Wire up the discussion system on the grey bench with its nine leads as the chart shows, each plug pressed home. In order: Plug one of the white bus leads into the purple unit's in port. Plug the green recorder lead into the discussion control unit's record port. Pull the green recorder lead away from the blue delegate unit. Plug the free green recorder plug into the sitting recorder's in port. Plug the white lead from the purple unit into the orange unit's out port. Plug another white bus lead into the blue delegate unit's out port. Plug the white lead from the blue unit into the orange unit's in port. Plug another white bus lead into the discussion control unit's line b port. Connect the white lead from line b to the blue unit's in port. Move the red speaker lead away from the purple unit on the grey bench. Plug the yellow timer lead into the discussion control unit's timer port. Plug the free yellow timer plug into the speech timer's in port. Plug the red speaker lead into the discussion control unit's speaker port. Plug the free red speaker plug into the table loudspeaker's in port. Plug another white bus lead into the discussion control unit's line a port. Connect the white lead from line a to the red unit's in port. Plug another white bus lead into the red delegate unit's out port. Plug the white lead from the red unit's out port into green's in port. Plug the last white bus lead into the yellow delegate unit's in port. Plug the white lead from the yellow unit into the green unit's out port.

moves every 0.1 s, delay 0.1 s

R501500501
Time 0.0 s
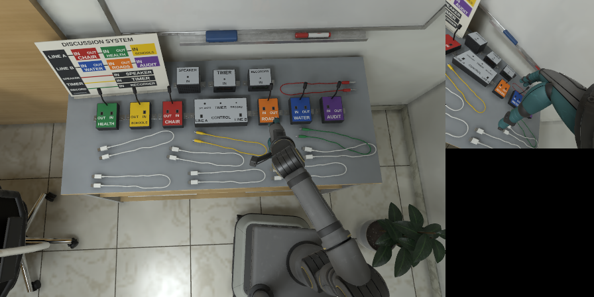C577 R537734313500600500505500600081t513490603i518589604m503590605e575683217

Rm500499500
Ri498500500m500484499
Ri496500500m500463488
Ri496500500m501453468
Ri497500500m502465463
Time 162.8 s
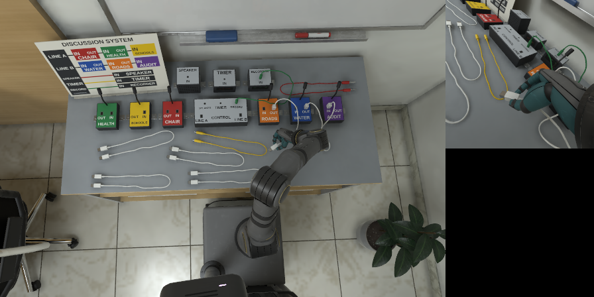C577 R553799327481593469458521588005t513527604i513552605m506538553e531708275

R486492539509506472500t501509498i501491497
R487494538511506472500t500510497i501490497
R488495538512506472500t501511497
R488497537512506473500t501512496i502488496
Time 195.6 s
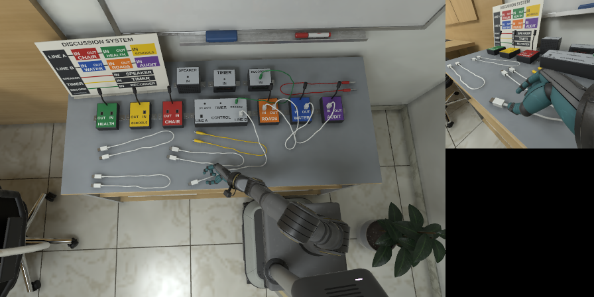C577 R486809295429567477469499595015t513520604i513558605m505537562e550711252

R496504499
R490509497499500500500
R482515494
R478518493
R480518494
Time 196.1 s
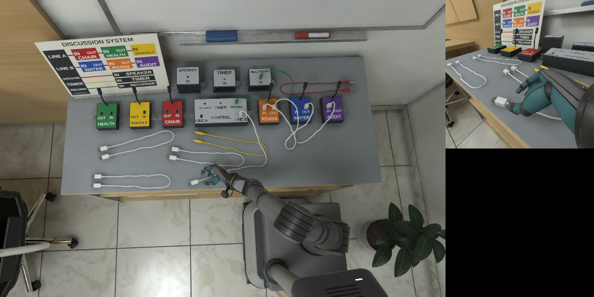C577 R483812294429567476468500595015t513520604i513558605m505537562e547713252

R485515495
R491510497
R495506498
R498503500
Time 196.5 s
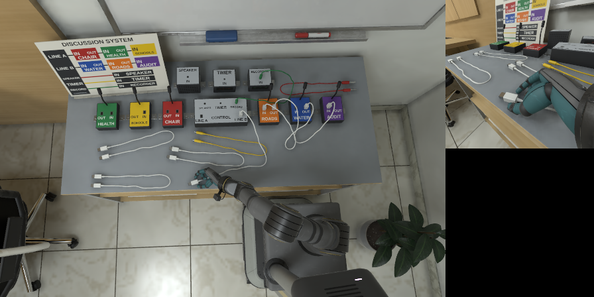C577 R477818291429566476468500595015t513520604i513558605m505537562e541718252

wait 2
Rt500502500i500497500
Rt500504500i500495500
Ri500494500
Rt499504500i500494500
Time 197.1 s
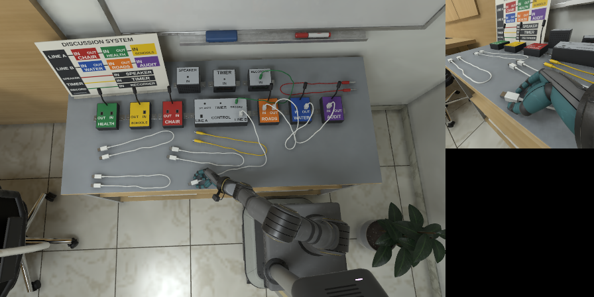C577 R476819291429566476469500595013t513521604i513556606m505537562e540719251

Rt499504500i500494499
Ri500493499
Ri500495500
Rt500504499i501495499
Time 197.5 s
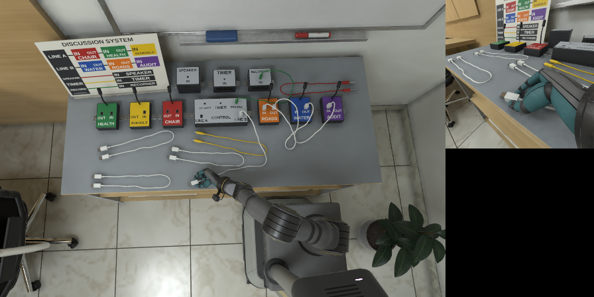C577 R476819291429566476469500595007t513525605i513551606m505537562e540719251

Rt500509498i501492497m500500498
Rt501513496i502488495m500500497
hold
Rt500513496i502488496m500500497
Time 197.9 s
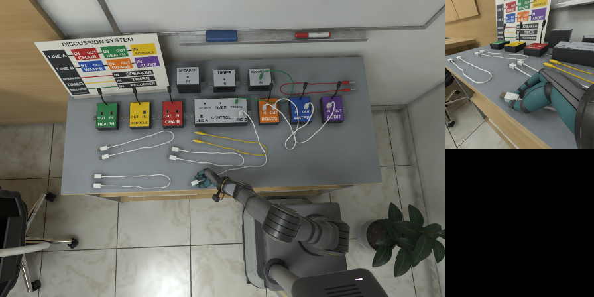C577 R476819291429566476469500595005t513525605i513549605m506537560e540719251

hold
Rm500500497
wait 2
R504490504m500500498e506493497
R509479509500500498500
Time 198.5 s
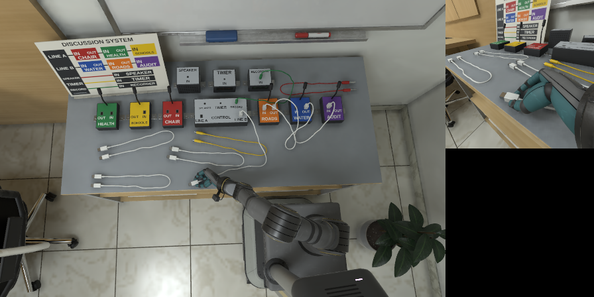C577 R476819291429566476469500595005t513526604i513549605m506537556e540719251

R518465519503501494500t501511497i502489496m500500498
R526459528505502488500t501507498i501493498m500500498
R533457535506503484500t501506498i501494498m500500499
R537459538507504482500
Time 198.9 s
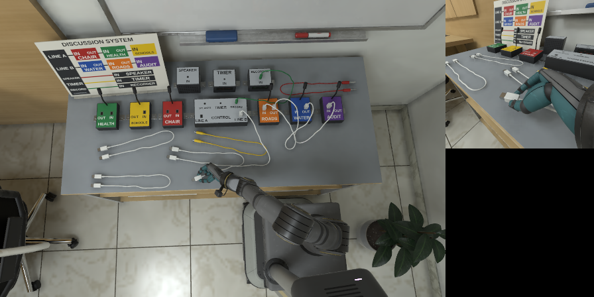C577 R481809297433571479469499595005t513526604i513549606m506537554e549711251

R540463540507505482500t500508498i501492497
R541466540507505482500t501510498i502491497
R542468541506504481500t501511497i502490496m500501500
R543470541506504481500t501512496i502489496m500501499
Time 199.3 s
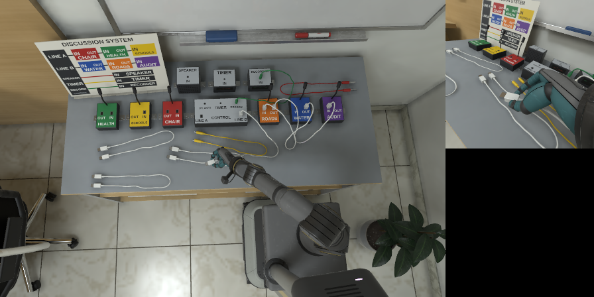C577 R494797310449585489474497597006t513525604i513549605m506537554e564703251

R545472541505505481500t501513496i501488496
R546474540505505481500t501512497
R547476540504506480500t501513497
R547478540504505480500
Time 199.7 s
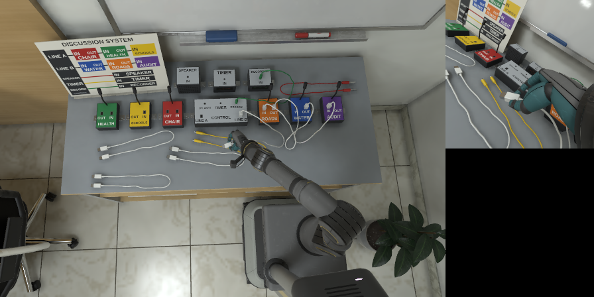C577 R510787325469595497479496598005t513526604i513549606m506538553e574699252

R548481540504505480500i502487495
R549483540504505480500
R551486539503506479500
R552489539502506478500
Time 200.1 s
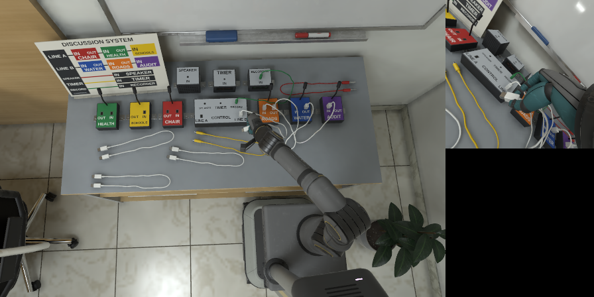C577 R527780339493600503484496599005t513526605i513549606m506538553e576699254

R553493538502506478500
R553497537502505477500
R554502536501505477500
R554507535501504477500
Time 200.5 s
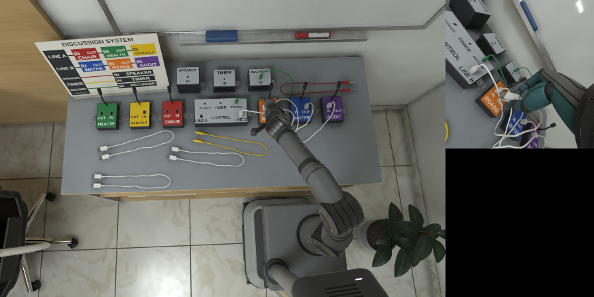C577 R546777352519598505490497599005t513526605i513549605m506538553e573701259

R554516533501504477500
R551524529501504477500
R545536525501504476500
R536545520500504477500
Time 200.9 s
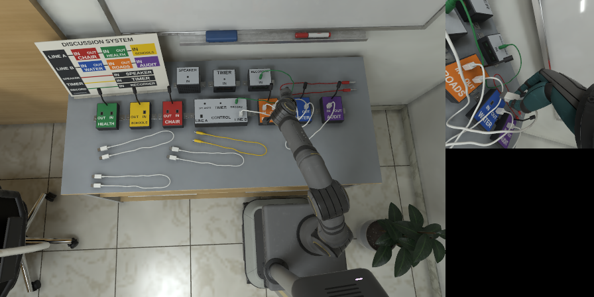C577 R566782364546589504494498600005t513526605i513549605m506538553e567706267

R523547513500503481500
R512542507500502486500
R504530503501500492500
R501519501t502511497i502490497
